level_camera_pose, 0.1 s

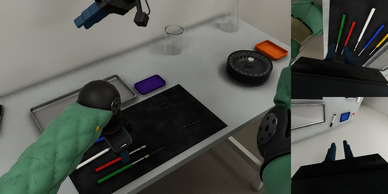R -142 376 667, -79 61 -3, -38 -53 -76, 24. L -57 652 497, 17 98 11, -54 0 84, 27. Camera 722, 0 68 74, 100 -1 0
R464594417421561497462447424024 L486663374517598511446500584027

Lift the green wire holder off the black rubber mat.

R463593416419559497463445425024 L486664375518598511445500584027
